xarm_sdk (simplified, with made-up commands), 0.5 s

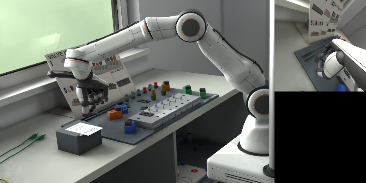R 681 226 52, 1 -1 -100, 46 -89 1, 9, tips 24 45 154, 25 88 156, 9 63 90, -14 59 80, -31 59 73. Base. Camera -564 1422 656, 61 -74 -29, -78 -62 -8
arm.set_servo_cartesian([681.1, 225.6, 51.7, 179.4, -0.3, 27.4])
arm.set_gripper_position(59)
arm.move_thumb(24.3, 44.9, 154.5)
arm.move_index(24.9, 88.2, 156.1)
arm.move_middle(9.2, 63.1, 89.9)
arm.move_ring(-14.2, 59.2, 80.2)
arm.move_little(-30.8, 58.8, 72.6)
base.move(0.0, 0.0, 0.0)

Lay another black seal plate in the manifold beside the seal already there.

arm.set_servo_cartesian([636.0, 179.2, 70.4, 179.2, -0.3, 67.0])
arm.set_gripper_position(0)
arm.move_thumb(25.0, 49.6, 152.8)
arm.move_index(25.2, 82.6, 153.8)
arm.move_middle(9.2, 63.6, 89.4)
arm.move_ring(-14.4, 60.4, 79.6)
arm.move_little(-30.8, 59.8, 72.6)
base.move(0.0, -0.1, 0.0)
